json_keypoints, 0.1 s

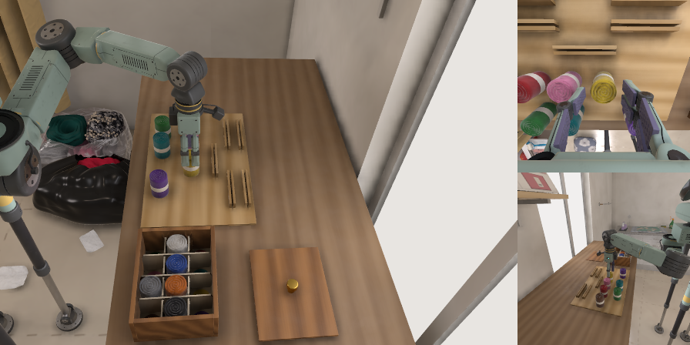R 602 165 88, 0 0 -100, 0 -100 0, 60. Base. Camera 627 -675 887, 13 68 -72, 99 -10 8
{"arm": {"points": [602.0, 165.1, 207.5, 601.7, 205.4, 87.6, 601.8, 125.1, 87.5]}, "base": [0.0, 0.0, 0.000]}

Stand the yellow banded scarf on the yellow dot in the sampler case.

{"arm": {"points": [601.9, 165.3, 204.8, 601.8, 194.5, 84.8, 601.9, 136.3, 84.7]}}
